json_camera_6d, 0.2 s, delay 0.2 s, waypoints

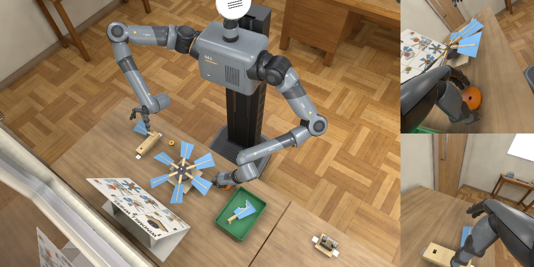R -304 -53 1539, -19 73 66, -74 -54 39, 96, tips 17 -13 122, 29 106 124, 6 107 125, -13 40 66. L 123 244 1476, 8 54 84, 98 11 -16, 63, tips 17 -8 124, 27 -86 125, 6 -87 124, -13 -40 67. Base. Camera 1397, -10 -54 -83
{"right": {"position": [-0.304, -0.053, 1.539], "rotation": [-0.642, 0.419, -0.643, -0.744, -0.544, 0.388], "gripper": 0.096, "thumb": [0.017, -0.013, 0.122], "index": [0.029, 0.106, 0.124], "middle": [0.006, 0.107, 0.125], "ring": [-0.013, 0.040, 0.066]}, "left": {"position": [0.123, 0.244, 1.476], "rotation": [0.185, -0.833, 0.522, 0.980, 0.115, -0.165], "gripper": 0.063, "thumb": [0.017, -0.008, 0.124], "index": [0.027, -0.086, 0.125], "middle": [0.006, -0.087, 0.124], "ring": [-0.013, -0.040, 0.067]}, "base": [0.000, 0.000, 0.000]}

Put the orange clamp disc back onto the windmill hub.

{"right": {"position": [-0.304, -0.052, 1.539], "rotation": [-0.641, 0.424, -0.639, -0.746, -0.542, 0.388], "gripper": 0.096, "thumb": [0.017, -0.013, 0.122], "index": [0.029, 0.106, 0.124], "middle": [0.006, 0.107, 0.125], "ring": [-0.013, 0.041, 0.065]}, "left": {"position": [0.124, 0.247, 1.483], "rotation": [0.188, -0.832, 0.522, 0.979, 0.118, -0.165], "gripper": 0.062, "thumb": [0.017, -0.007, 0.123], "index": [0.027, -0.086, 0.124], "middle": [0.006, -0.087, 0.124], "ring": [-0.013, -0.040, 0.068]}, "base": [0.000, 0.000, 0.000]}
